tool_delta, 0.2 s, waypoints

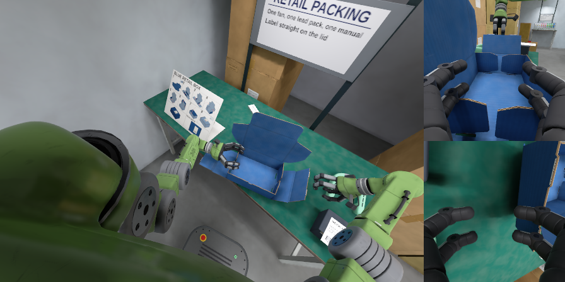R 477 691 233, -47 85 24, -76 -53 38, 47, tips 19 -31 131, 18 31 130, -18 32 131, -18 -31 130. L 139 689 390, 93 0 -36, -36 1 -93, 74, tips 18 45 147, 18 -45 147, -18 -46 147, -18 45 147. Base. Camera 795, 0 81 58, 100 0 0

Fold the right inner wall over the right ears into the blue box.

R498498535482500500500t500500500i500500500m500500500r500500500 L486506502499502499501t500500500i500499500m500494498r500506499
